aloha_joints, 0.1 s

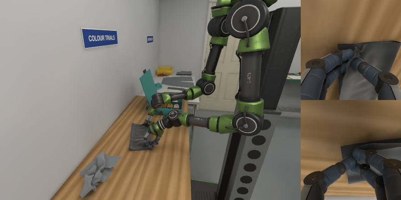R joints -25 2 83 -44 -80 -64, 525 -111 889, 34 7 -94, -21 98 0, 0, tips 0 -1 142, 12 12 145, -12 3 145. L joints -26 -18 97 -58 -39 -105, 454 133 888, 37 3 -93, 90 23 37, 0, tips 0 6 145, 12 -4 146, -12 -6 148. Torso joints 799. Base. Camera 290 879 1494, 19 -90 -38, -98 -20 0
[-0.452, -0.306, 1.685, -1.011, -0.673, -1.836, 0.00, 0.000, 0.006, 0.145, 0.012, -0.004, 0.146, -0.012, -0.006, 0.148, -0.434, 0.037, 1.444, -0.775, -1.389, -1.111, 0.00, 0.000, -0.001, 0.142, 0.012, 0.012, 0.145, -0.012, 0.003, 0.145, 0.799, 0.000, 0.000, 0.000]

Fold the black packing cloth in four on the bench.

[-0.451, -0.307, 1.686, -1.011, -0.672, -1.837, 0.10, 0.000, 0.017, 0.146, 0.012, -0.016, 0.146, -0.012, -0.016, 0.146, -0.434, 0.036, 1.443, -0.776, -1.388, -1.112, 0.11, 0.000, -0.017, 0.146, 0.012, 0.015, 0.147, -0.012, 0.015, 0.146, 0.799, 0.000, 0.000, 0.000]
